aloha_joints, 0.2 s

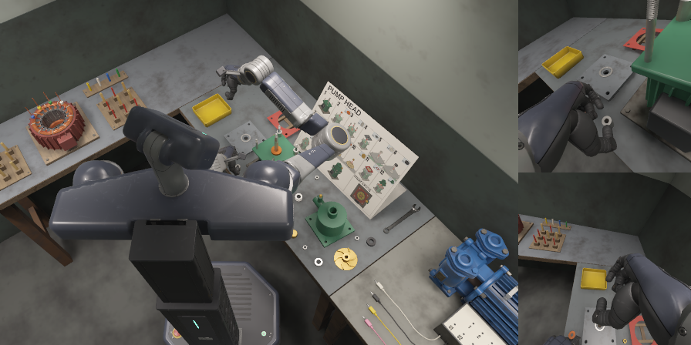R joints 36 76 -65 91 71 -72 38, 555 -60 316, -10 36 -93, 95 30 2, 18, tips 17 23 106, 17 70 108, 6 43 74, -10 40 66, -21 39 59. L joints 15 29 -84 90 -5 -68 89, 436 -89 34, 4 -34 -94, -99 -11 0, 18, tips 16 -24 107, 17 -70 107, 6 -44 74, -10 -40 66, -21 -39 60. Torso joints 574. Base. Camera -463 -231 1466, 52 4 -86, 2 -100 -3
[0.262, 0.510, -1.460, 1.566, -0.088, -1.183, 1.546, 0.19, 0.016, -0.024, 0.107, 0.017, -0.070, 0.107, 0.006, -0.044, 0.074, -0.010, -0.040, 0.066, -0.021, -0.039, 0.060, 0.634, 1.322, -1.132, 1.587, 1.245, -1.248, 0.659, 0.19, 0.017, 0.023, 0.106, 0.017, 0.070, 0.108, 0.006, 0.043, 0.074, -0.010, 0.040, 0.066, -0.021, 0.039, 0.059, 0.574, 0.000, 0.000, 0.000]

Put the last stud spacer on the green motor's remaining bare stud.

[0.270, 0.506, -1.465, 1.568, -0.091, -1.180, 1.543, 0.19, 0.017, -0.024, 0.107, 0.017, -0.070, 0.107, 0.006, -0.044, 0.074, -0.010, -0.040, 0.067, -0.021, -0.039, 0.060, 0.634, 1.322, -1.132, 1.587, 1.245, -1.248, 0.659, 0.19, 0.017, 0.023, 0.106, 0.017, 0.070, 0.108, 0.006, 0.043, 0.074, -0.010, 0.040, 0.066, -0.021, 0.039, 0.059, 0.574, 0.000, 0.000, 0.001]
